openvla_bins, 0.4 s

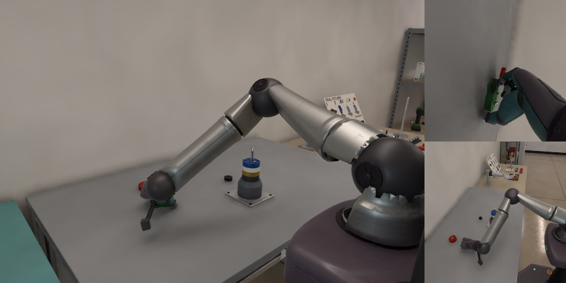R -156 189 1013, 37 39 84, -87 -17 46, 40, tips 15 8 124, 15 84 125, 6 43 74, -10 40 66, -21 39 59. Base. Camera 500, 3 -95 -30

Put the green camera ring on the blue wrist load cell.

128 128 128 128 128 128 53 129 141 126 130 114 126 128 128 126 128 128 126 129 128 125 128 128 128
